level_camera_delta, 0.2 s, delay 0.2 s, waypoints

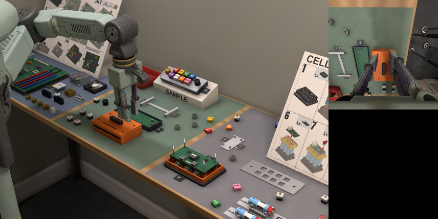R -135 763 1355, 1 100 0, -70 0 -71, 27. Base. Camera 856, -2 49 87, 100 5 0

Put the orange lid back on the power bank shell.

R457505539500500501500 B499500500
